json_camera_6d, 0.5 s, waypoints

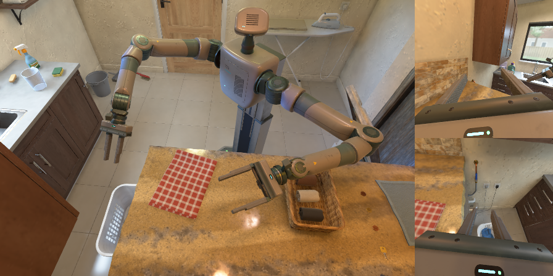R -431 94 1039, -21 97 12, -95 -23 20, 42. L 70 184 760, -93 29 -23, -36 -85 40, 102. Camera 1013, -1 -64 -77
{"right": {"position": [-0.431, 0.094, 1.039], "rotation": [-0.223, 0.070, -0.972, -0.951, -0.233, 0.201], "gripper": 0.042}, "left": {"position": [0.070, 0.184, 0.760], "rotation": [0.081, -0.449, -0.890, -0.357, -0.846, 0.395], "gripper": 0.102}}

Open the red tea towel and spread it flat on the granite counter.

{"right": {"position": [-0.431, 0.094, 1.039], "rotation": [-0.223, 0.069, -0.972, -0.951, -0.233, 0.202], "gripper": 0.042}, "left": {"position": [-0.074, 0.080, 0.860], "rotation": [0.019, -0.791, -0.612, 0.205, -0.596, 0.777], "gripper": 0.102}}
